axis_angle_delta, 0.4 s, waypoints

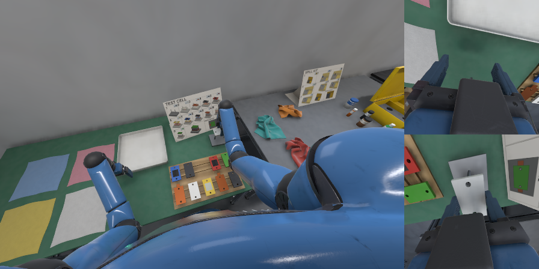R 596 -311 919, 0 0 -100, 100 -7 0, 56. L 465 336 907, 0 0 -100, -1 -100 0, 94. Base. Head -17 54. Camera 100 -22 1657, 55 -17 -81, -30 -95 0

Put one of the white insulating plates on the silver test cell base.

right position: 0.0 0.0 -3.0; gripper: 5.3
left position: 0.0 0.0 0.0
base: 0.0 0.0 0.0
head: -0.1 0.0
